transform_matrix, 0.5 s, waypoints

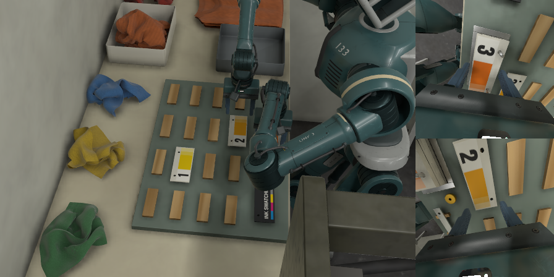R 365 -102 66, 0 -1 -100, 100 -4 0, 66. L 273 41 73, 1 0 -100, 100 -7 1, 66. Base. Camera 439 1241 1334, 1 -69 -72, -100 -4 2
right matrix: 0.041 0.999 -0.003 0.365 0.999 -0.041 -0.005 -0.102 -0.006 -0.003 -1.000 0.066; gripper: 0.066
left matrix: 0.072 0.997 0.007 0.273 0.997 -0.072 0.004 0.041 0.005 0.007 -1.000 0.073; gripper: 0.066
base: 0.000 0.000 0.000

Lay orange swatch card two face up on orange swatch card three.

right matrix: 0.041 0.999 -0.004 0.365 0.999 -0.041 -0.005 -0.103 -0.006 -0.003 -1.000 0.066
left matrix: 0.072 0.997 0.008 0.282 0.997 -0.072 0.005 0.047 0.005 0.007 -1.000 0.098
base: 0.001 0.000 0.000
